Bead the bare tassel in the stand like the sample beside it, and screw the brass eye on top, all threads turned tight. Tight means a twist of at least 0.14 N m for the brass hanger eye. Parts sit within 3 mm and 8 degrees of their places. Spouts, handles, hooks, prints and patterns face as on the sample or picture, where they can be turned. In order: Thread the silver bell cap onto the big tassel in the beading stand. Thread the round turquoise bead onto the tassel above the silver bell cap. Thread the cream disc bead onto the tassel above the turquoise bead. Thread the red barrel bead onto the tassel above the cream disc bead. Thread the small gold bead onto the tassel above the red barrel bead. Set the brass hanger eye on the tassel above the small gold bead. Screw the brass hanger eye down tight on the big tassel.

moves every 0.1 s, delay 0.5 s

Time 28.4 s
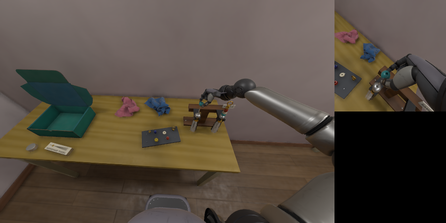C549 R540604353460592493482500598010t513524604i513554605m506537552r491536547e597560267

R498525499
R498520499
R499514499
R499508499
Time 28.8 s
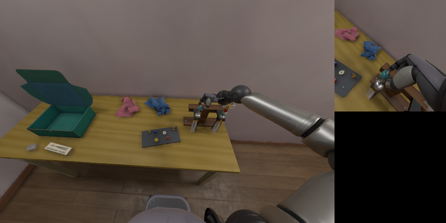C549 R540612353460592493482500598010t513524604i513554605m506537552r491536547e597562268

hold
hold
hold
R499499500t502509498i501491498
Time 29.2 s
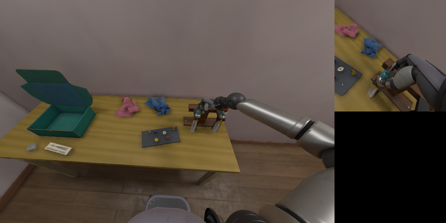C549 R540620353460592493482500598009t512524604i513554605m506537552r491536547e596564269

Rt500503499i500497499
Rt500499500i500501500
Rt499498500i500502500
Rt500497500i500503500
Rt500496500i500504500
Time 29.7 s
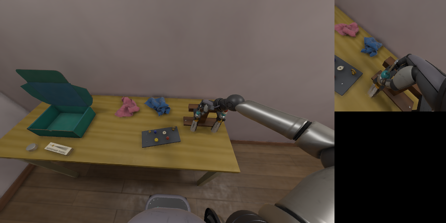C549 R540621353461592493482500598010t512524604i513554605m506537552r491536547e596564269

Rt500495500i500505500m500499504r500499504
Rm500498506
Rm500498506r500499504
Rm500500505r500499504
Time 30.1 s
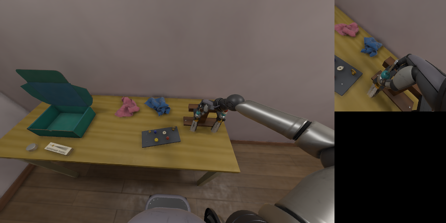C549 R540621353460592493482500598013t512522604i513557606m506537552r491536547e596564269

R499498499m500501504r500499504
R499493499
R499486499m500501502r500500502
R499473499e502496495
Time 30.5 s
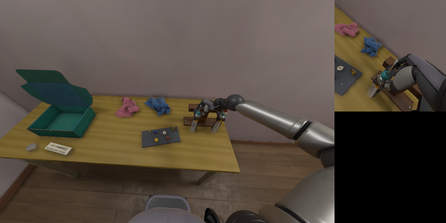C549 R540621353460592493482500598019t512517604i512561606m506536557r491535551e596564269

R498462499e502494494
R497449500
R492444499500499500500
R474454499500495499500
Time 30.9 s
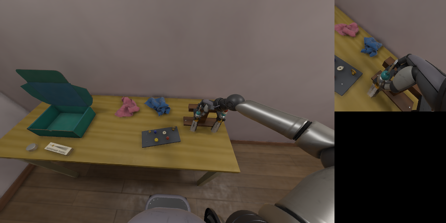C549 R540620353460592493482500598020t512517604i513562606m506536561r492534555e596564269

R455472498501490498500
R443499498501486497500
R441522498502484497500e481501529
R448541497501484497500e481509530
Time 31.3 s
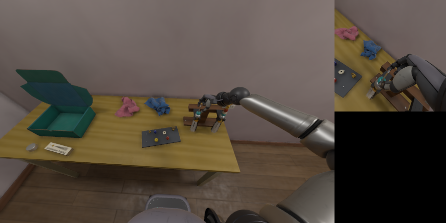C549 R540609353460592493482500598020t512517604i513562606m506537562r492534555e597562268

R455552497502486498500
R462558497501488498500
R465561498501489498500
R468562498501489498500
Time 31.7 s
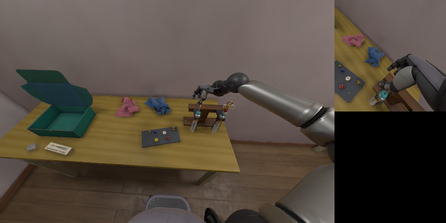C549 R526599353464593489471500596020t512517604i513562606m506537562r492534555e591556275

R469563498502488498500e477528526
R470563498502488498500e477535524
R471562498502488498500
R473558498501489498500
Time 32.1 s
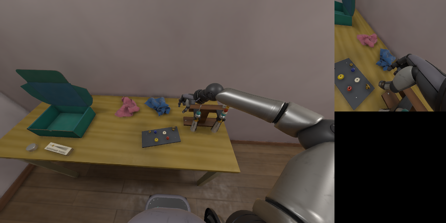C549 R511616352468594485456499590020t512517604i513562606m506537562r492534555e584561284

R476553498501490498500
R481541499501492498500
R487529499501494499500
R493515499501496499500
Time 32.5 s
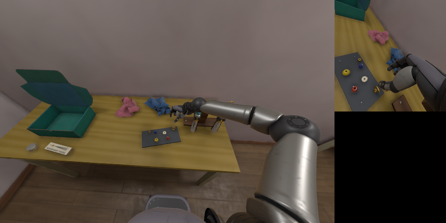C549 R501638351473595482444499583020t512517604i513562606m506537562r492534555e576571293

hold
hold
hold
hold
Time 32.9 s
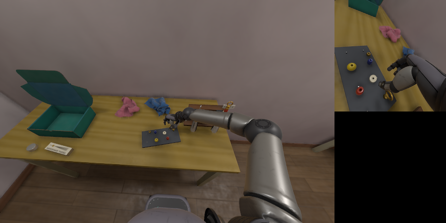C549 R495654350477595480435500576020t512517604i513562606m506537562r492534555e570580296

hold
hold
hold
hold
R497507497
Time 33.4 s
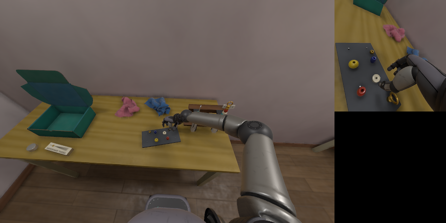C549 R493658350478596480433500574020t512517604i513562606m506537562r492534555e568583297

R495514494
R493521493
R493522493
R495521495
R497517497
R499511498
R499505499
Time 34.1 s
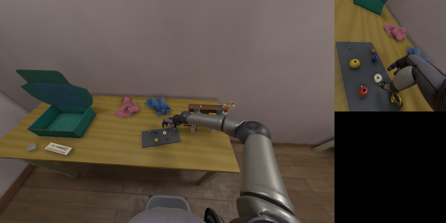C549 R492662349478596480433500574020t512517604i513562606m506537562r492534555e566585298

hold
hold
hold
Rt500504500i500495500
